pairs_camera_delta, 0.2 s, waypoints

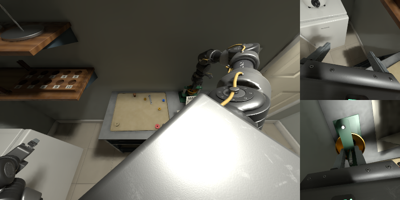R 385 -116 886, 1 60 80, -1 80 -60, 28. L -547 225 421, -61 10 79, 54 -68 50, 110. Base. Head -41 54. Camera 810, 0 -59 -81

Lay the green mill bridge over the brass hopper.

R: position x=+0 y=+1 z=+1 rotation rx=+0.1 ry=+0.0 rz=+0.0 grip=-12 | L: position x=+0 y=+1 z=+0 rotation rx=+0.1 ry=+0.0 rz=+0.0 | base forward=+0 left=+0 turn_left=+0.0
